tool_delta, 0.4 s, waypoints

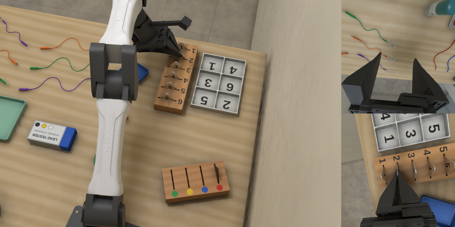R 25 840 677, 48 87 -11, -23 0 -97, 1. L -592 777 711, 2 100 -1, -95 2 32, 75. Camera 890, 0 87 50, 100 0 0

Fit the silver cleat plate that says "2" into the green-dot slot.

R518502469505499502499
